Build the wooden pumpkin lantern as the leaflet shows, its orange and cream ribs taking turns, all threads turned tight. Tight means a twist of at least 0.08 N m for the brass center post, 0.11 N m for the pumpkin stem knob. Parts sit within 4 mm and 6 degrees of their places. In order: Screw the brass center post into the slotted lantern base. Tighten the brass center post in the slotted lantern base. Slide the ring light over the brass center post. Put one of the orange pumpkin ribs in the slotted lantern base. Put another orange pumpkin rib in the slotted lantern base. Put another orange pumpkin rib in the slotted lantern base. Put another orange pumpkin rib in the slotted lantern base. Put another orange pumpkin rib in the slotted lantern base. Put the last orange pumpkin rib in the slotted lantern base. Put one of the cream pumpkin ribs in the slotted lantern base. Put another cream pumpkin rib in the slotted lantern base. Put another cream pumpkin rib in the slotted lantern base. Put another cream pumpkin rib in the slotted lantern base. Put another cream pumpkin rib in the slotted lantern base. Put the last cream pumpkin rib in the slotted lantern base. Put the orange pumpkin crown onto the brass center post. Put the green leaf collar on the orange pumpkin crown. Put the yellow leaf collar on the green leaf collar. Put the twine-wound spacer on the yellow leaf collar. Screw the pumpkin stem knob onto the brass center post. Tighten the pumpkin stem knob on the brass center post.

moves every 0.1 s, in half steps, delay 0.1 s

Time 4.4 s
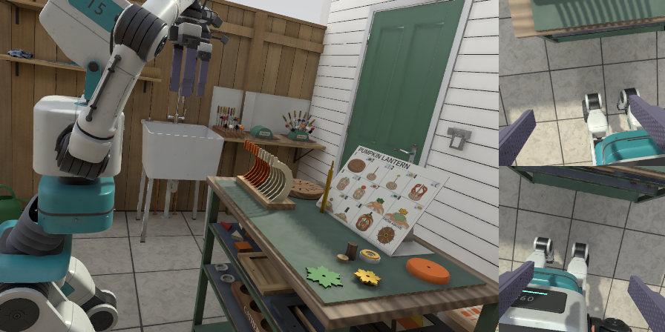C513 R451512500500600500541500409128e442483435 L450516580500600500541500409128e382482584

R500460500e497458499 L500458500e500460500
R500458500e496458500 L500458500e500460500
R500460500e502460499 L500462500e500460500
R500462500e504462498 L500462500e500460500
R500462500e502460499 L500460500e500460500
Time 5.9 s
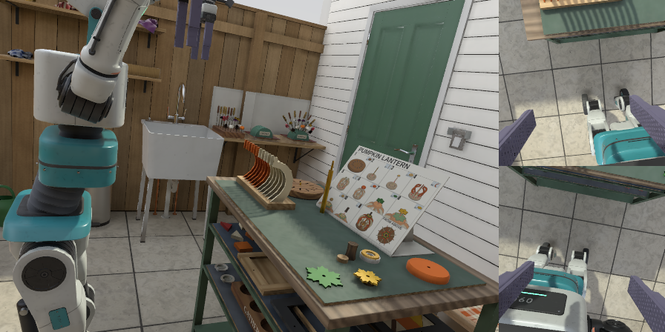C513 R451482500500600500541500409128e443451434 L450486580500600500541500409128e381449584

hold
R500498500
hold
R506504499501500497500 L500504504501500497500
R526516494501502493500e524514486 L502522517503504487500e467502532
R546528488503504487500e545528477 L504538529504506478500e445510559
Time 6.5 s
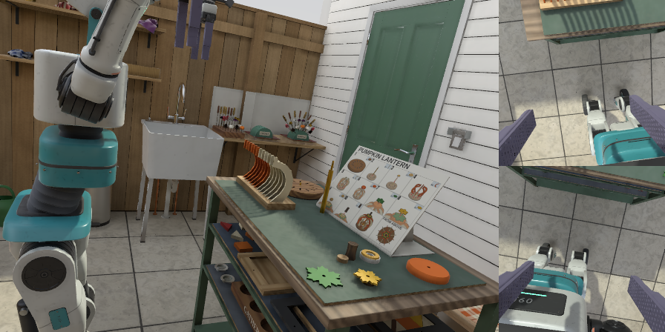C513 R452483500501600500541500409128e443451434 L450487581501600500541500409128e381449584

R558536486505506484500e543532469 L506548538508508471500e435524576
R566540484506508481500e526528462 L505552540511510468500e433538585
R571542482505508479500e518524460 L506556542511512465500e433552590
R576544482505506479500e514526457 L505556545511510465500e440564589
R579548480507506478500 L504556543511510468500e449574584
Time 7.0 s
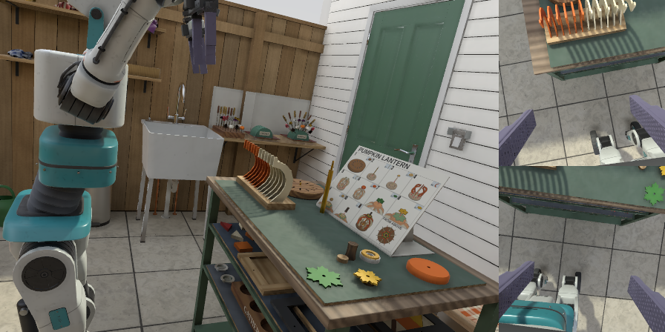C513 R468493495516599504535498406128e452459425 L451500591528596507533498405128e363457605

R579548480507508478500 L506552539511510470500e458580575
R578546481507508478500 L505544536511508474500e465578563
R576544482507506478500 L503536528510506479500e473566545
R571542482507506478500 L500518513505502488500
R565538483508506480500 L499504503
